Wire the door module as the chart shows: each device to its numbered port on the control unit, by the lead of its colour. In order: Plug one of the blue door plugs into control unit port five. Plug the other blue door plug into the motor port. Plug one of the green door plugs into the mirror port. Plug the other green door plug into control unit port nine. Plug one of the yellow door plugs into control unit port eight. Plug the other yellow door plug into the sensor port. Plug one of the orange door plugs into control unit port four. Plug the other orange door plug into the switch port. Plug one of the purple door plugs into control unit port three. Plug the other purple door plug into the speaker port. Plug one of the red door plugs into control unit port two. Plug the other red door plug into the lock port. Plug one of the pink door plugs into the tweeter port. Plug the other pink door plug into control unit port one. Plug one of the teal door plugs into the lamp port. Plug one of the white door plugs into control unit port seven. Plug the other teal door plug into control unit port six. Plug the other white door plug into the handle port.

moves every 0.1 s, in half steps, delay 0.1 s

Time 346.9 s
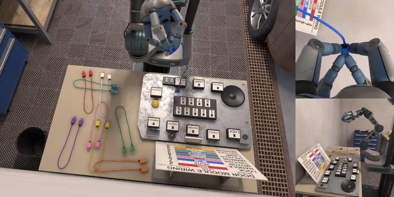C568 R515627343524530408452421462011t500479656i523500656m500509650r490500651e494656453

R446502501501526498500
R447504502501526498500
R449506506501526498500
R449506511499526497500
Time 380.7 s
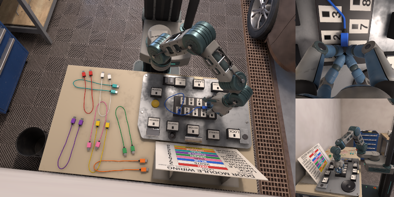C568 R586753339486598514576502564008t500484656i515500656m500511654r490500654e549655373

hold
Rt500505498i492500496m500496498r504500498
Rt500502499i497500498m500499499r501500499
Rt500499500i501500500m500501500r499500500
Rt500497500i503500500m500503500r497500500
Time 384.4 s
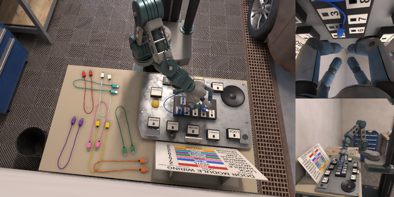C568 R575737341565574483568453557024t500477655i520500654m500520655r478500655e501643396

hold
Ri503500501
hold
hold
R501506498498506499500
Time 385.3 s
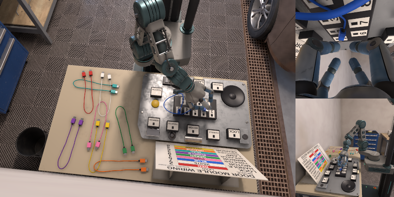C568 R575741339565571473573452549035t500473658i527500658m500527657r473500657e503643394

R502528497493522493500e513506495
R504526498495514497500e517506490
R504522498e514508487
R501516498
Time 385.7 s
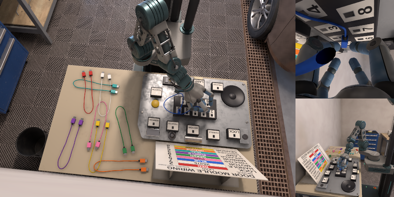C568 R576746338563567462577451541035t500473658i527500658m500527657r473500657e506644393

R498512499t500504500i496500500m500497500r503500500
R500508500t500511500i489500500m500489500r511500500
R499506502t500504500i496500499m500496500r504500500
R497504501t500507497i489500495m500489496r510500496e493508503
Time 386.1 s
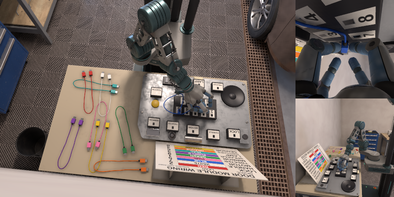C568 R576749338563567461577451541027t500478658i523500658m500524657r476500657e507646391

R497504501t500512492i479500488m500482489r518500489
R496504502t500518489i472500483m500475484r525500484
Rt500516491m500482488r518500488
Rm500487491r513500491
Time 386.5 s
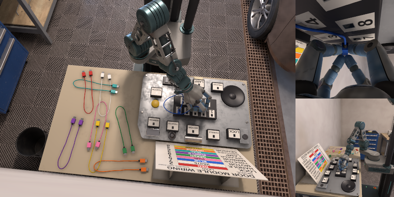C568 R576750338563567461577451541008t500482655i520500656m500509651r490500651e506647391

Rt500514492i474500485m500487492r513500492
R500500500
hold
hold
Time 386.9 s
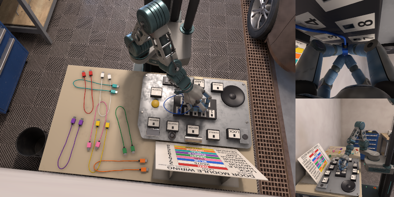C568 R576750338563567462577451541008t500482655i519500656m500509651r491500651e506647391

R499490502497500498500
R498476503498502496500
R497456501508516488500e468492539
R498446499519534479500e463490550
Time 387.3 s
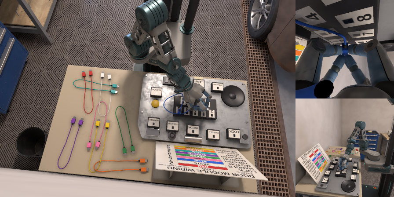C568 R575747339564566460577450540008t500482655i519500656m500509651r491500651e505646393

R497446501530546474500e469490549
R498458499537552472500e476494542
R499466494539556471500
R496468495539556471500
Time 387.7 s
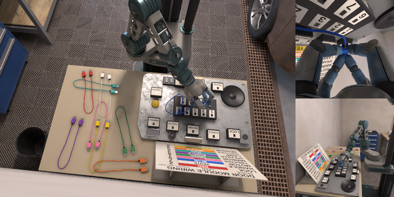C568 R575737338561564453572431500008t500482655i519500656m500509651r491500651e498644403

R497468493539556468500
R496470492537558467500
R494472491537558467500
R494474488536558466500
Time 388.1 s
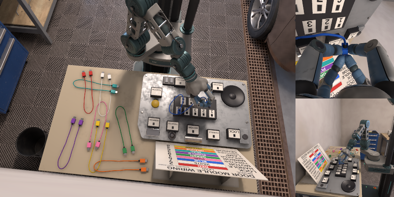C568 R573729336554564446540424450008t500482655i519500656m500509651r491500651e495643409

R492478487533558467500
R490480486531558466500
R490482483531558466500
R489486480529560464500
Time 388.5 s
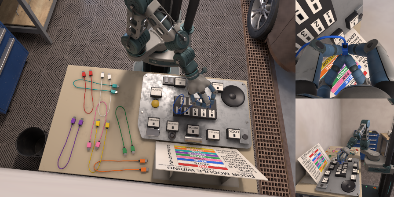C568 R571725333547565440495434425008t500482655i519500656m500509651r491500651e495643410

R488490479528560466500t500514493i473500484
R486494481527560465500
R486498481525560464500
R486500481523562463500
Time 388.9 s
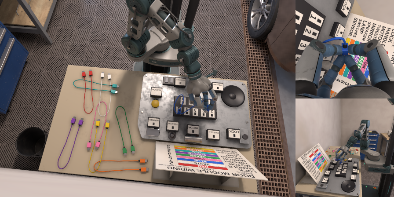C568 R569723329537566435452454425008t500482655i519500656m500509651r491500651e496643409

R488502479522562464500
R488506479521562463500
R488508479519562462500t500516492m500486492r514500492
R488510482516562463500
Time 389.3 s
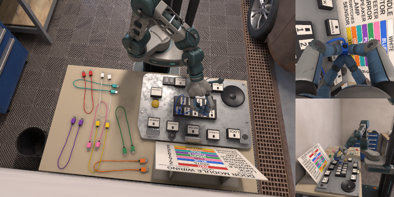C568 R565724325526568432415483451008t500482655i519500656m500509651r491500651e501644407

R489514485515562461500
R492516487513564463500
R494518488512564462500
R495520489510564461500
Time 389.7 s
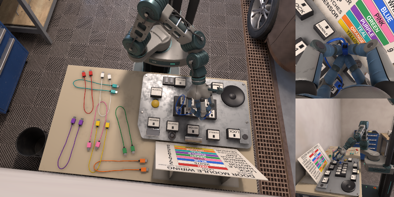C568 R563727321513571430401513494008t500482655i519500656m500509651r491500651e507645404

R495522489507564461500
R496524492506562463500
R499526494504552469500e532522493
R498524496501540477500e527524497
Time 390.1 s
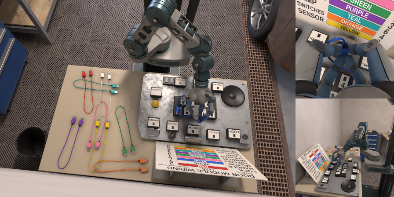C568 R562732319501572431416538538008t500482655i520500656m500509651r491500651e514648401

R495522497502536480500e522530500
R498526496503530485500e516542511
R499530497504520491500e515548513
R500524500501510496500e510532510
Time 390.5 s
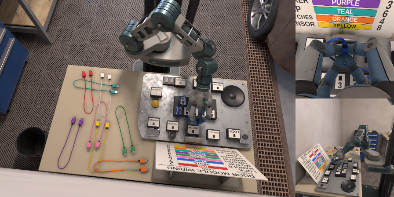C568 R561738319494574433433547558008t500482655i520500656m500509651r491500651e519655401

R500512500e507516505
R500502500500500500500
hold
hold
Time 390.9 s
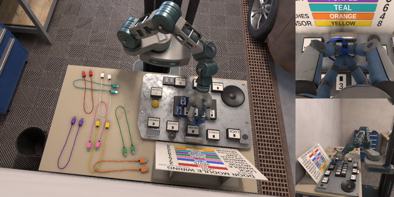C568 R561740319493574433435547560008t500482655i520500656m500509651r491500651e521659402

hold
hold
R500500500
hold
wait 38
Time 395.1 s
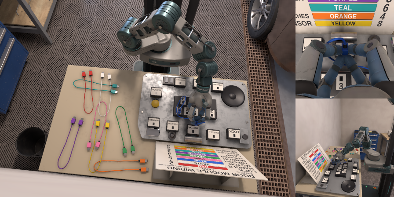C568 R561740319493574434435547560008t500482655i520500656m500509651r491500651e521659402

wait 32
R499500497
R500500486500502500500t500514493i475500486m500488493r512500493
R499504473500504500500t500513494i477500488m500490494r510500494
R499512466500504500500t500512494i478500488m500491495r509500495
R500520468500504500500i478500489r508500495
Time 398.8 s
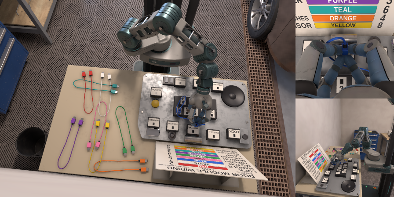C568 R561740316492574434436547561008t500482656i520500656m500509652r490500651e522660400

R499526480499504502500t500511494i479500489m500492495
R500530493499504502500t500511495m500492496r508500496e515524493
R500526500i480500490m500493496r507500496e509524501
R499522502e505520503
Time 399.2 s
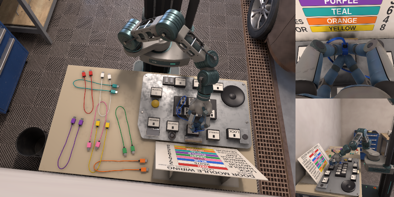C568 R561747311489574434437547563008t500482656i520500657m500510652r490500652e525666396

R499518502e503514502
R500516500e502510501
R500512500e502510501
R500508500e499510504
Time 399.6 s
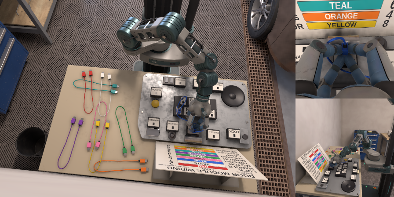C568 R561750311489574434438547563008t500482656i520500657m500510652r490500652e526668397

R499508502
hold
R500504500
hold
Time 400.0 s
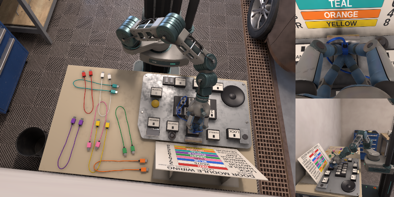C568 R561751311489574434438547562008t500482656i520500657m500510652r490500652e526669397

hold
R500502500512504501500
R502500501524508500500
R503498499531506497500
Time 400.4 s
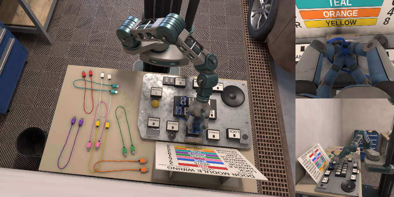C568 R561751312488577438439544566008t500482656i520500657m500510652r490500652e526669396

R502498501535502495500
R501496503536500493500
R501496503539500493500
R501496503540502491500
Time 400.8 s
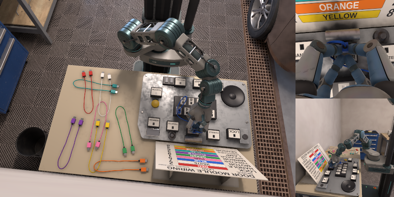C568 R561750312490590458442529576008t500482656i520500657m500510652r490500652e524668389

R500496500540502491500
R498496499537500492500
R498496499533500494500e494528452
R501496498531500494500
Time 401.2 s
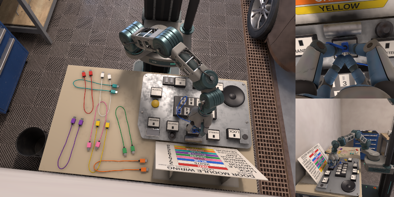C568 R561750313495599484443511582008t500483656i521500657m500510652r490500652e522669380

R501498496526500494500e497600462
R499498494521500495500
R498500499519500496500
R497502501519500496500
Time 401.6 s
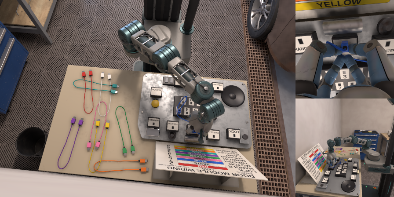C568 R561749312499600500444499583008t500483656i521500657m500510652r490500652e521686372

R499502502517500497500
R501504503506500499500
R502504504497500501500
hold
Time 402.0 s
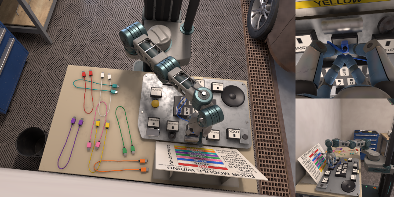C568 R561749312500600507443494582008t500483656i521500657m500510652r490500652e523700366

hold
R503504502491500503500
R504506508482500505500t500516491i471500483m500484490r516500490
R503504514481500504500t500520488i465500477m500479485r521500485
